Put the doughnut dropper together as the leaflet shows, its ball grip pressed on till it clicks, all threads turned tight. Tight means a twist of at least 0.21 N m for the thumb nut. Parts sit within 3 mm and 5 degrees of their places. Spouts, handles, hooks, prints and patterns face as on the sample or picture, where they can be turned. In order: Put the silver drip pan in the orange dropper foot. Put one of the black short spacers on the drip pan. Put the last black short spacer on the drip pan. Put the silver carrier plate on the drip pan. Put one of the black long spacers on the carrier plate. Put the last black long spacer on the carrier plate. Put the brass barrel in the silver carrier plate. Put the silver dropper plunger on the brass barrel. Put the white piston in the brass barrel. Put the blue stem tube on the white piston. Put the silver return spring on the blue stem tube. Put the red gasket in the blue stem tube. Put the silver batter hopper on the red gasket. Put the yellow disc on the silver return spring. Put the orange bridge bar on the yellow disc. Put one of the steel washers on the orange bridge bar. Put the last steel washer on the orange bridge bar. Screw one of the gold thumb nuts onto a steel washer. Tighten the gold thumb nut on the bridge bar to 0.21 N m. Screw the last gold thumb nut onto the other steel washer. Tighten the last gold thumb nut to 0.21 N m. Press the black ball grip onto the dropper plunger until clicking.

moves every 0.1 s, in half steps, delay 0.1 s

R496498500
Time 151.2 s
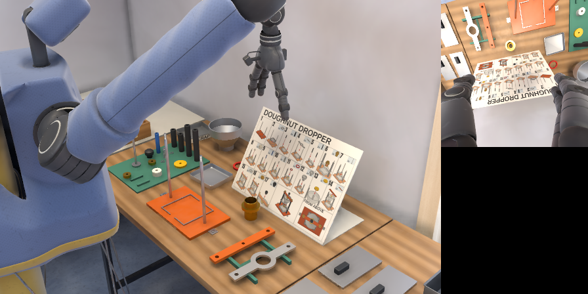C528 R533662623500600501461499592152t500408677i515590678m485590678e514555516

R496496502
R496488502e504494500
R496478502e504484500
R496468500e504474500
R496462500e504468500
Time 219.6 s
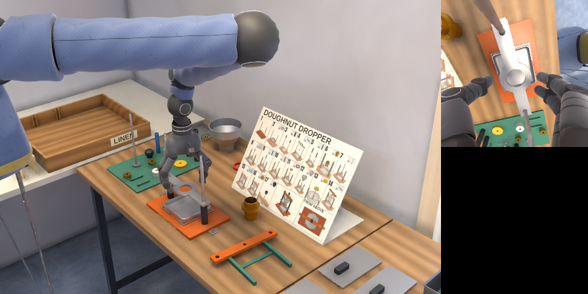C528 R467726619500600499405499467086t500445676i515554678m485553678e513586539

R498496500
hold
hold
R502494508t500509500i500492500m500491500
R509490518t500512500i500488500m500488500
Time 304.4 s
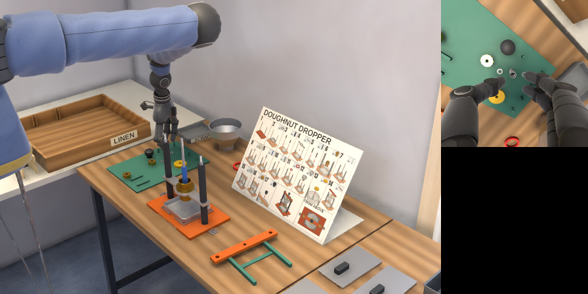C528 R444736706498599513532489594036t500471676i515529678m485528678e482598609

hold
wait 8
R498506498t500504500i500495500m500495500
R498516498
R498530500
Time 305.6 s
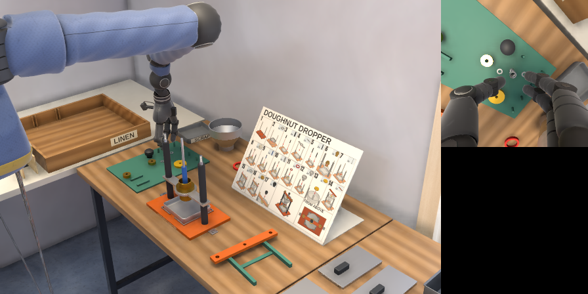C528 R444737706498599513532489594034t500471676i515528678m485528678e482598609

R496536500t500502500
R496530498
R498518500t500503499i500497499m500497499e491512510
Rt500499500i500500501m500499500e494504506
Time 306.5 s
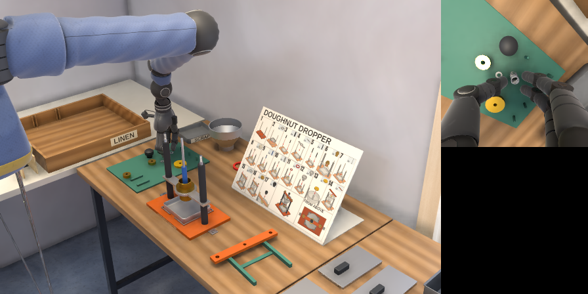C528 R444745706498599513532489594026t500475677i515523678m485523678e480604610

Rt500505500m500496500
Rt500505500i500496500m500496500
Rt500505500i500495500m500496500
Rt500505500m500496500
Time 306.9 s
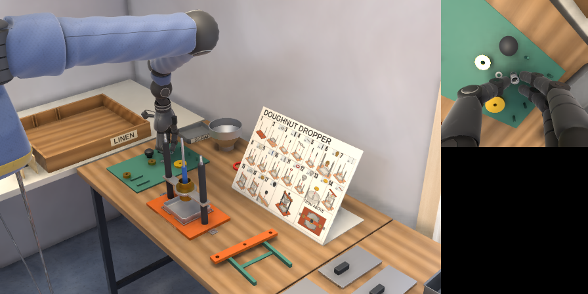C528 R444745706498599513532489594015t500481677i515518678m485518678e480604610

Rt500502500i500499500m500496500
Rt500499500i500501500m500496500
Rm500496501
Rm500496500
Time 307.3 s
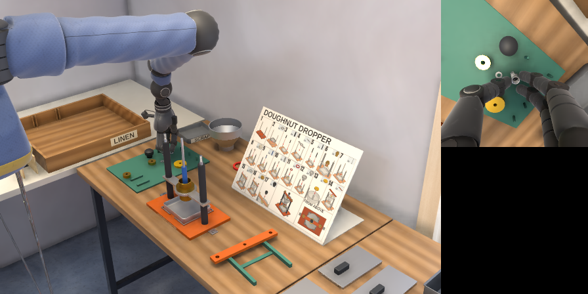C528 R444745706498599513532489594011t500482677i515518678m485514678e480604610

Rm500495500
Rt500501500i500499500m500497500
Rt500505498i500496499m500497499
Rt500510496i500492497m500495497
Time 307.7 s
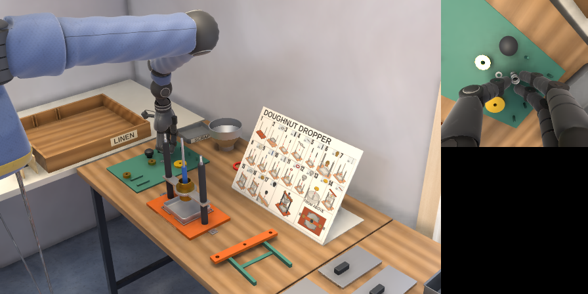C528 R444745706498599513532489594009t500482677i515518678m485509678e480604610

Rt500513495i500490496m500492496
Rt500510496i500490496
Rm500496499
Ri500489496
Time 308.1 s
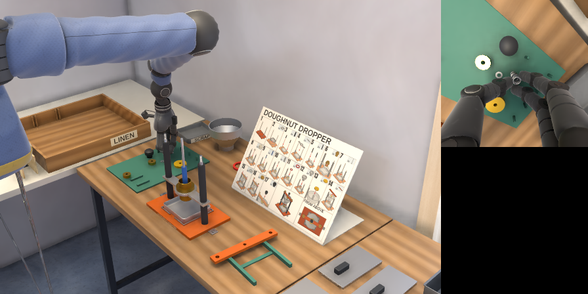C528 R444745706498599513532489594001t500486675i515517678m485503675e480604610

hold
Rt500508497
R498496500
R498488500
R498476500
R498458496
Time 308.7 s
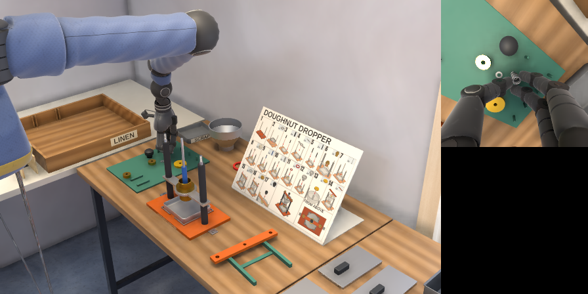C528 R444744706498599513532489594001t500486675i515517678m485502675e480603609

R501440488i500488496
R508428470e529452472
R515426447e536446462
R520428431498500500500
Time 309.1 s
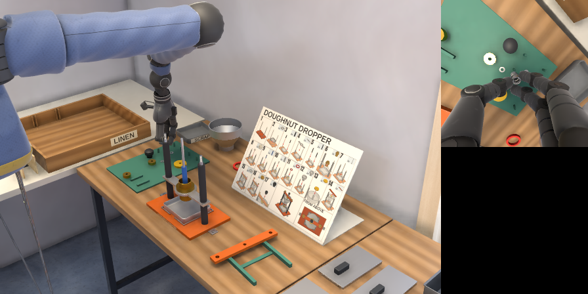C528 R445733703499599513532488594001t500486675i515517678m485502675e485596605

R522432423
R524436417
R524434417
R524438417
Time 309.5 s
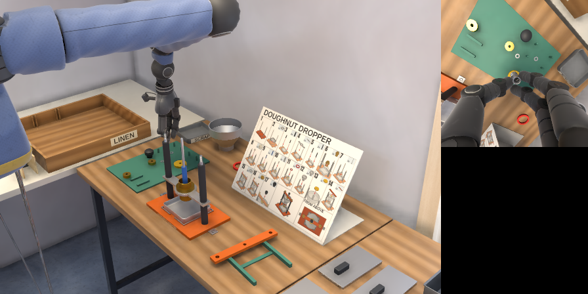C528 R450718687499599513532488594001t500486675i515517678m485502675e495585591

R524438417e536446424
R524438415
R524436417
R524438415
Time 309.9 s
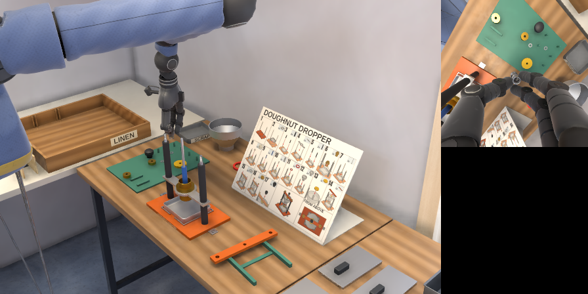C528 R455705669499599513532488594001t500486675i515517678m485502675e504574573

R524440415e524458413
R526440415
R524440415
R522440415
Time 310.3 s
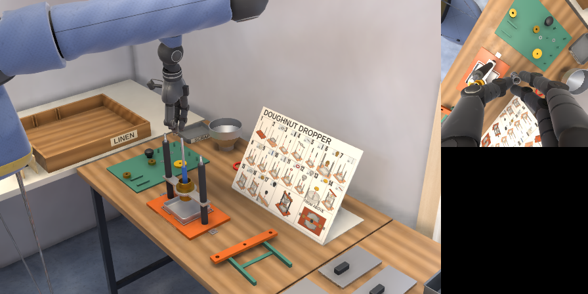C528 R461693651499599513532488594001t500486675i515517678m485502675e509565554

R522442413i500487495e511464399
R524444413
R524450415
R520462423
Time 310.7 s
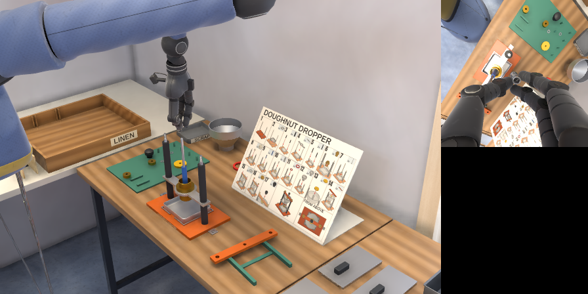C528 R466680632499599513532488594001t500486676i515517678m485502675e512558532

R517474435e498490424
R510486455
R505492474
R499496488
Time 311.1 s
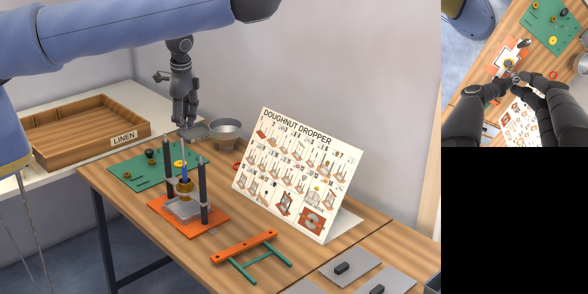C528 R470675618498599513532488594001t500486676i515517678m485502675e512555515

hold
R496498500498500498500
hold
hold
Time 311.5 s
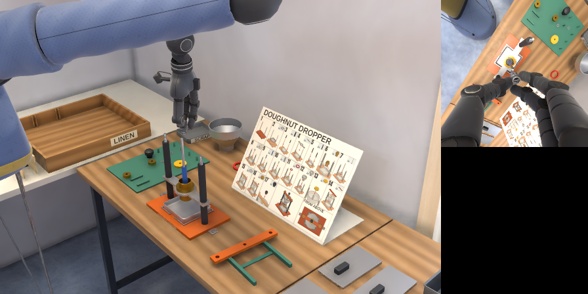C528 R470675617499599512532489594001t500486676i515517678m485502675e511555514

hold
hold
hold
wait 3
R490502501504500500500
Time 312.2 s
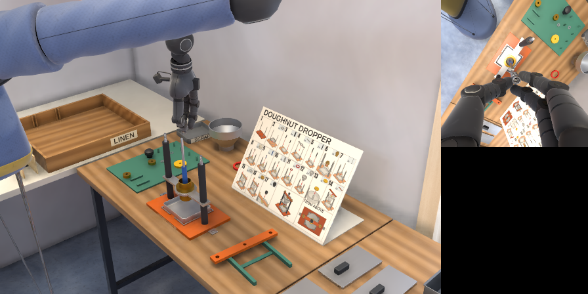C528 R470675617499599512532489594001t500486676i515517678m485502675e511555514

R484508501506500500500
R486516499506500498500
R490520501
R492524500502502500500
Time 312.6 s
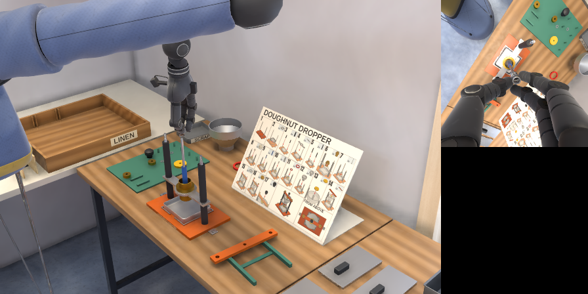C528 R468678617500599515532486594001t500486676i515517678m485502675e512557513

R494528500
R498540500502500500500
R498552500e504532502
R496564500
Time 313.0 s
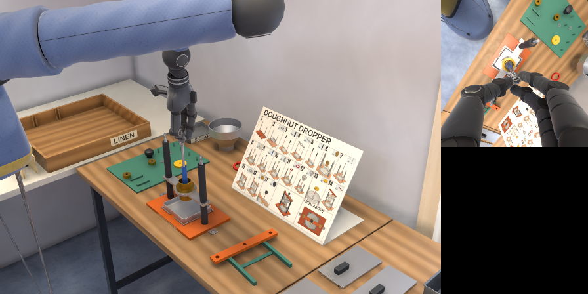C528 R468686617500599516533485593001t500486676i515517678m485502675e513562514

R496568502
R496560500
R498544498
R496530498e500518502
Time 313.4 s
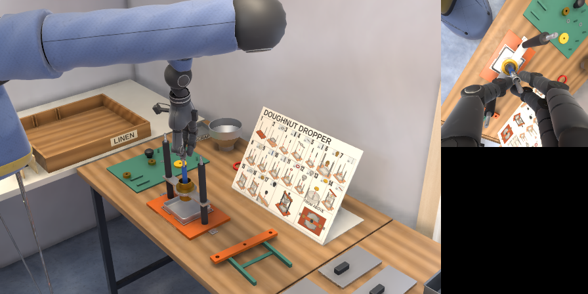C528 R468699617500599516533485593001t500486676i515517678m485502675e514571517

R496520498t500507498i500486495e500512500
hold
R496500500
R496498500
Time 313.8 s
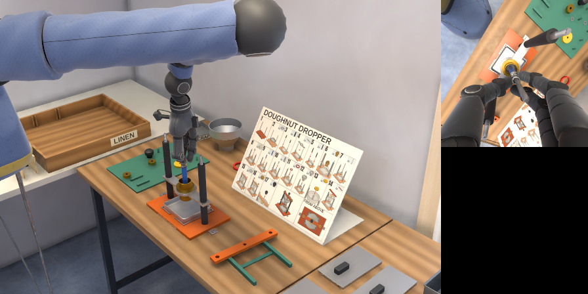C528 R468703617500599516533485593001t500486676i515516678m485502675e514573517

hold
Rt500506498i500491497
Rt500502499i500497499
Rt500499500i500501500m500501500
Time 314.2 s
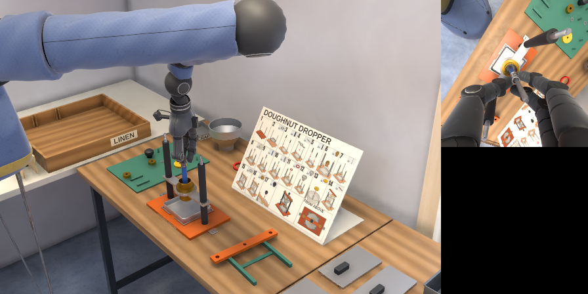C528 R468703617500599516533485593001t500485677i515516678m485502675e514573517

Rt500498500i500502500m500503500
Rt500497500i500503500m500504501
Rt500496499i500504499m500505500
Rt500488500i500511500m500519502
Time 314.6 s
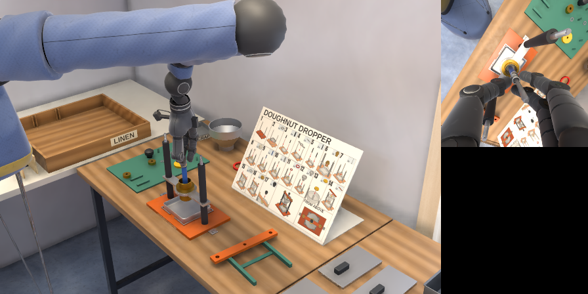C528 R468703617500599516533485593007t500483677i515519678m485505675e514573517

Rt500488500i500511500m500521502
Ri500506500m500519502
hold
Rm500505501
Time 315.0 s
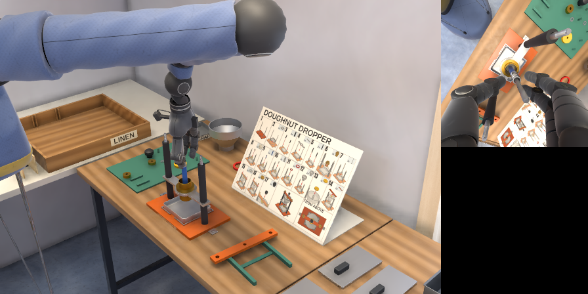C528 R468703617500599516533485593034t500471677i515529678m485525677e514573517

hold
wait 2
R498488498
R498478498
R498458496
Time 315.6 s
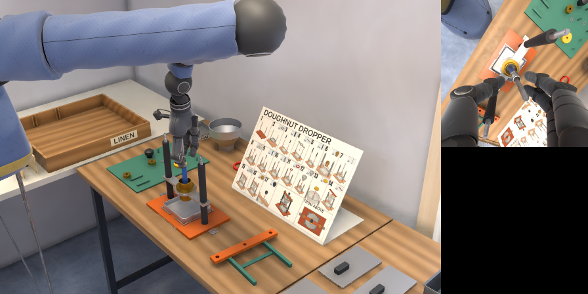C528 R468702616500599516533485593036t500470677i515529678m485528678e514573517

R500442496
R508424508e495456482
R517418521e494450494
R520426531498500500500e494456504
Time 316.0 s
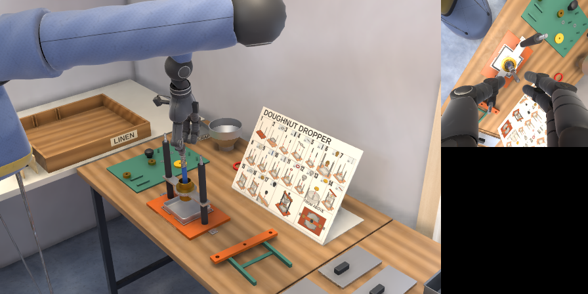C528 R470689617500599517533484593036t500470677i515529678m485528678e513566514

R516444535
R509464528
R503478518
R498488508
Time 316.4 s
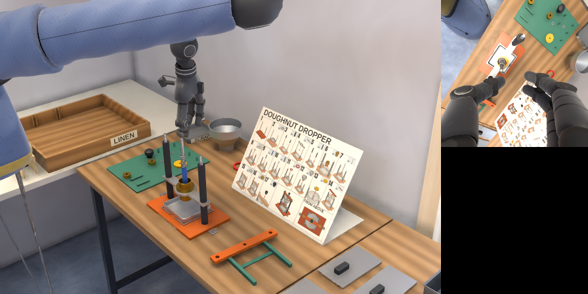C528 R473679623499599516533485593036t500470677i515529678m485528678e512559516

hold
hold
hold
R498498502m500501500
Rt500491503i500509503m500509503
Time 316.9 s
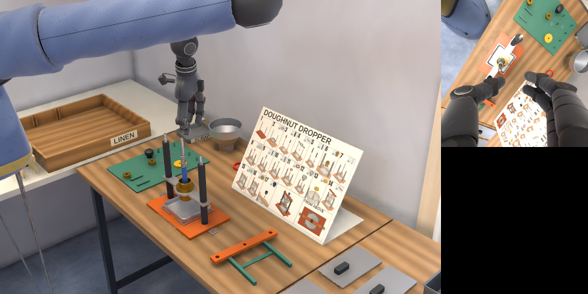C528 R473678624500599516533485593036t500470677i515529678m485528678e512558517

Rt500471506i500527505m500528505
Rt500455504i500549503m500549503
Rt500452498i500550498m500551498
Rt500467495i500534495m500534495
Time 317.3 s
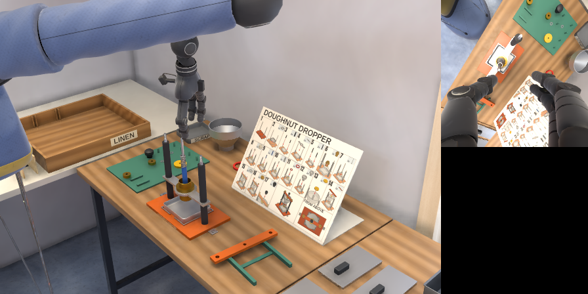C528 R473678624500599516533485593086t500445682i515553683m485553684e512558517

Rt500481495i500519495m500519495
Rt500489496
Rt500493498
Rt500497500
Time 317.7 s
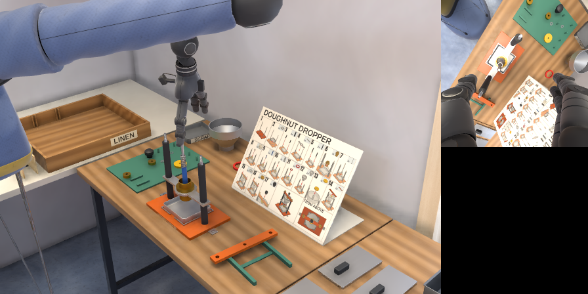C528 R473678624500599516533485593152t500410677i515589678m485589679e512558517

Rt500506501i500496500m500496500
R500504506t500513501i500488500m500488500
R507512512t500512500i500488500
R517526523498500500500t500509499i500489499m500490499
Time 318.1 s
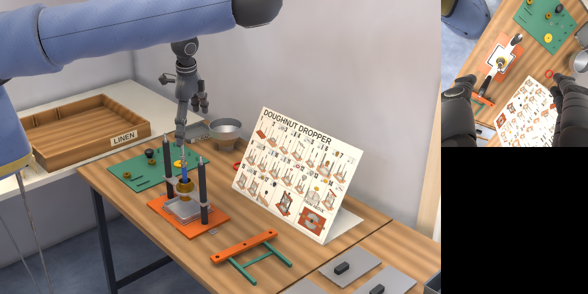C528 R474679624500599516533485593149t500414678i515585679m485585679e512558518

R526538537496500500500t500507499i500489499m500490499
R533554552496500500500t500506500i500489500m500489500e503524554
R537564562496500500500t500506500i500488500m500488500
R539568566496500498500t500507500i500487500m500488500
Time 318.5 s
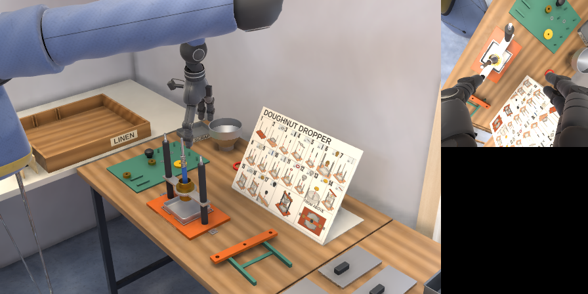C528 R480687632499599514533488594123t500425677i515570678m485571678e513562526

R538568568496500498500t500507499i500488500m500488500
R536568568t500508499i500488500m500488500e492542579
R536568570498500498500t500508500i500488500m500488500
R536568570498500498500t500509500i500488496m500488498
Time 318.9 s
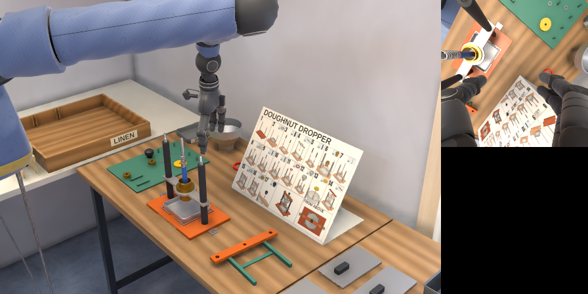C528 R489703646498600510533492594101t500433676i515556678m485557678e512571543

R536570570496500500500t500510500i500488490m500488492
R538570570t500510500i500493492m500488487
R536568570498500498500t500510500i500495492m500495492
R536568570496500498500t500511496i500497495m500497494e467548594
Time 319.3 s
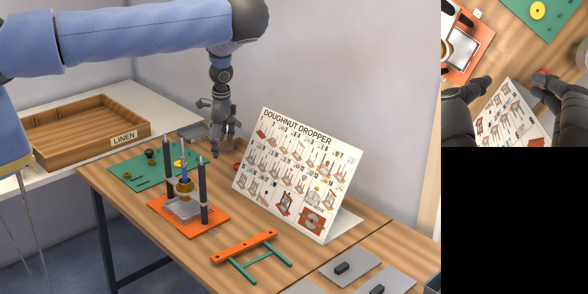C528 R497718661497600506533495594074t500444677i515541670m485541671e508581561

R536568572496500498500t500512490e459546596
R536566572498500498500t500510491m500498498e457554592
R533566566498500498500t500507501i500495498m500494498e453560591
R531558558498500498500t500498502i500500499m500500499
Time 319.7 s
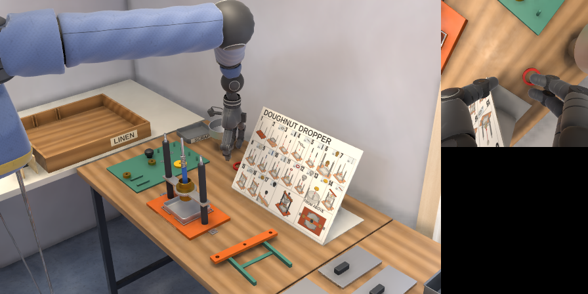C528 R506733676497600503532499595056t500459669i515538665m485538665e500591580

R527544549t500501495m500501500
R518530531t500504495i500498499m500498499
R509516518500500496500t500500495i500501500m500501500
R502506508t500500497
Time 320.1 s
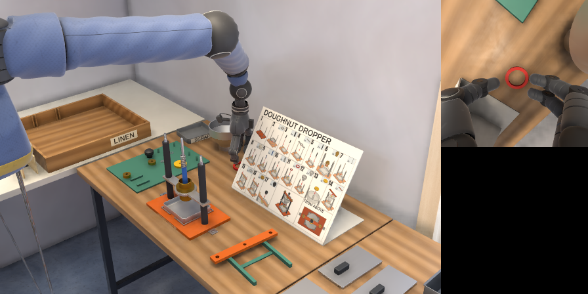C528 R512744686497600501532500595053t500461666i515536664m485536664e492601594

Ri500502501
hold
hold
hold
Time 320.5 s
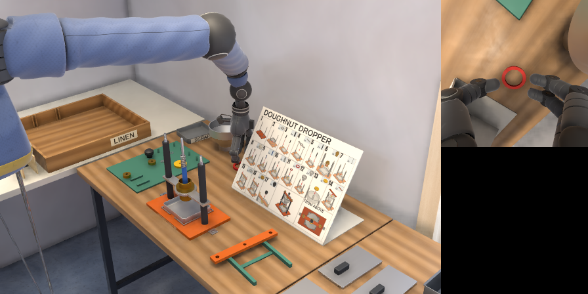C528 R512745687498600501532500595053t500461663i515537665m485537664e491602596

hold
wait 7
R498506498
R500516494
R500530494
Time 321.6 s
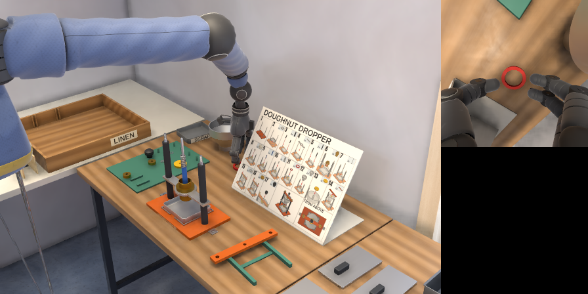C528 R513747687498600501532500595053t500461663i515537665m485537664e491602596

R500538496
R496534498
R498520498
R498506498
